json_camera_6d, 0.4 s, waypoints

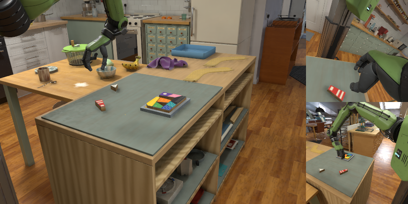R -247 -151 1143, -5 94 34, -89 12 -45, 39, tips 15 20 124, 24 74 125, 6 74 125, -10 40 66. Base. Camera 516, -3 -91 -40
{"arm": {"position": [-0.247, -0.151, 1.143], "rotation": [0.461, 0.321, -0.827, -0.886, 0.116, -0.449], "gripper": 0.039, "thumb": [0.015, 0.020, 0.124], "index": [0.024, 0.074, 0.125], "middle": [0.006, 0.074, 0.125], "ring": [-0.010, 0.040, 0.066]}, "base": [0.000, 0.000, 0.000]}

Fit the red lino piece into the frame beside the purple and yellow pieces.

{"arm": {"position": [-0.243, -0.060, 1.183], "rotation": [0.461, 0.320, -0.827, -0.886, 0.114, -0.450], "gripper": 0.039, "thumb": [0.015, 0.021, 0.124], "index": [0.024, 0.074, 0.125], "middle": [0.006, 0.073, 0.125], "ring": [-0.010, 0.040, 0.066]}, "base": [0.000, 0.000, 0.000]}
